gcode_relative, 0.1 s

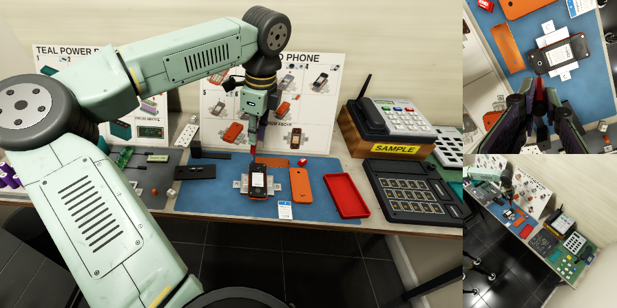R 677 -25 945, 1 0 -100, -92 39 0, 13. Base. Head 4 45. Camera 237 5 1320, 70 5 -71, 6 -100 0

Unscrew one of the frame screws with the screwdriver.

G91 G1 X0.0 Y-0.2 Z2.0 A0.1 B0.0 C1.4 S0.0
